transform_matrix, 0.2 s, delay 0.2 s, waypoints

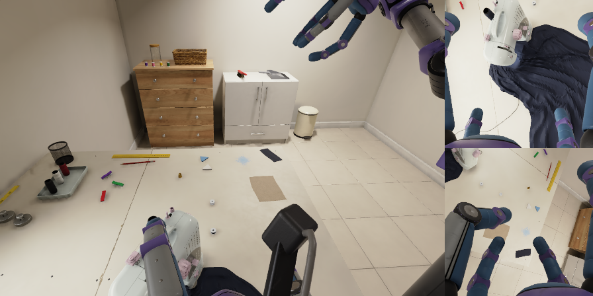R 383 -414 617, 57 -26 -78, -45 -89 -4, 56, tips 0 -28 180, 109 0 179, 0 48 183, -48 0 183. L 737 7 403, 2 -65 -76, -97 -20 15, 195, tips 0 110 179, 110 0 179, 0 -110 179, -110 0 179. Camera 737 91 675, -24 -81 -54, -96 28 1
right matrix: 0.683 -0.454 0.573 0.383 -0.373 -0.891 -0.261 -0.414 0.628 -0.035 -0.777 0.617; gripper: 0.056; thumb: 0.000 -0.028 0.180; index: 0.109 0.000 0.179; middle: 0.000 0.048 0.183; ring: -0.048 0.000 0.183
left matrix: 0.244 -0.970 0.015 0.737 -0.738 -0.196 -0.646 0.007 0.630 0.147 -0.763 0.403; gripper: 0.195; thumb: 0.000 0.110 0.179; index: 0.110 0.000 0.179; middle: 0.000 -0.110 0.179; ring: -0.110 0.000 0.179

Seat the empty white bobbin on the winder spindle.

right matrix: 0.683 -0.453 0.573 0.383 -0.373 -0.891 -0.261 -0.414 0.628 -0.035 -0.777 0.617; gripper: 0.036; thumb: 0.000 -0.028 0.179; middle: 0.000 0.027 0.179; ring: -0.019 0.000 0.172
